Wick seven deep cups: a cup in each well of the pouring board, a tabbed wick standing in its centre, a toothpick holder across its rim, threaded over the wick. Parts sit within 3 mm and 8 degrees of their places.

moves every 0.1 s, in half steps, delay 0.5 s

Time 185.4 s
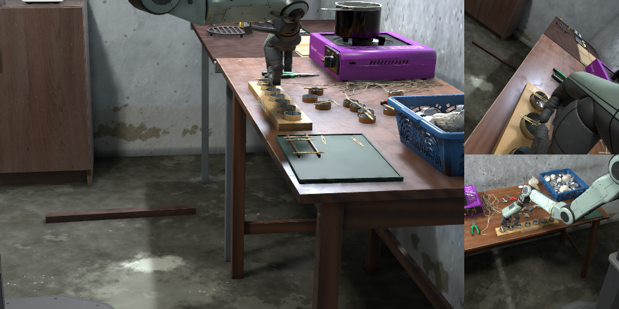C519 R527618735500600504496496600000t522543629i524569631m508553587r487549577e458550663

R500492500
R500486500
R499478496
R502470479
R505470459
R506480431
R508492407
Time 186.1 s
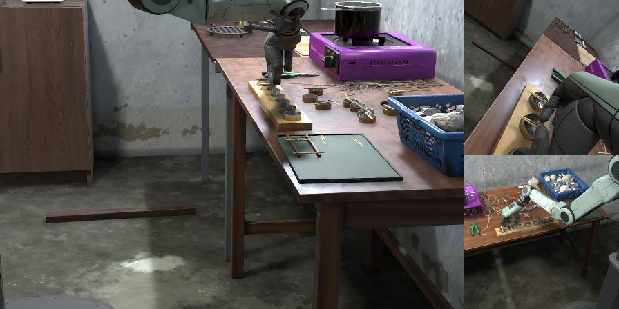C519 R527617735500600504496496600000t522542629i524570631m508553589r487548579e458550663

R509498397499500501500
R511500396
R509500394
R509502394
R509502394496500501500
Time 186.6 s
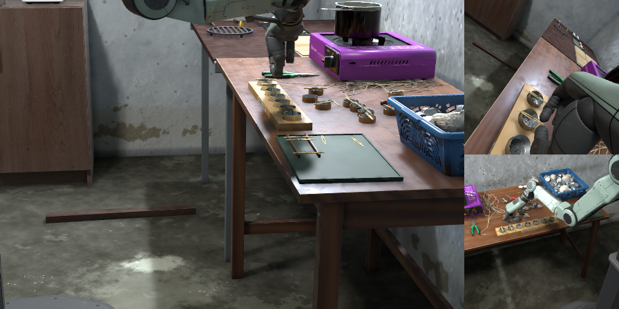C519 R528610726501600504496496600000t522542629i524570631m508553589r487548579e456553658

R509502394
R509502394
R511500393
R511500393496500501500
R509500394
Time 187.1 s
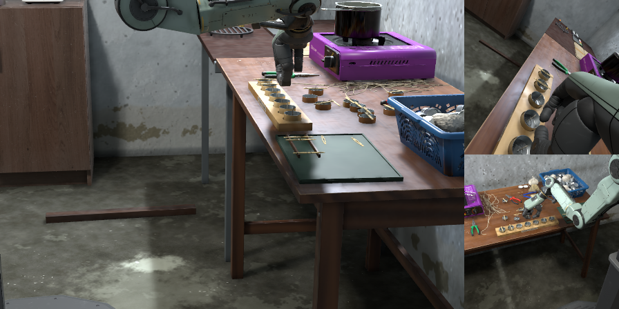C519 R531610697501600505496495600000t522542629i524570631m508553589r487548579e453556647

R509500394
R511500393
R511500393497500500500
R511502396496500501500
R511500396
